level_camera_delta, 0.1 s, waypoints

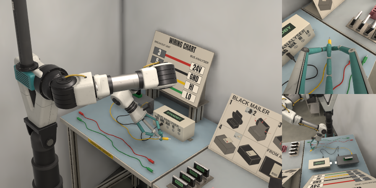R 111 1200 1681, 67 74 -10, -49 33 -81, 14, tips 0 -6 197, 7 8 198, 20 -11 176. Camera 2122, 1 49 87, 100 -1 0

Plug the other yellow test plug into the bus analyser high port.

R499498516500467501486t500506498i494492496m500500501
